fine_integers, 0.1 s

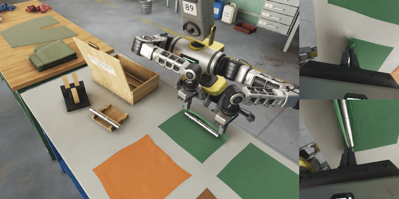R 299 135 47, 0 -1 -100, 99 -12 0, 2. L 326 338 49, 0 0 -100, 99 -12 0, 6. Base. Camera 1009 524 780, -56 -51 -66, -67 74 0
29943,13454,4739,23475,20791,-116,189,32626,33843,4914,-23488,-20826,32,586,0,0,0

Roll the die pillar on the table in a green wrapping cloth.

31168,13289,4639,23473,20788,-109,468,33849,33676,4814,-23497,-20827,6,478,3,-6,1
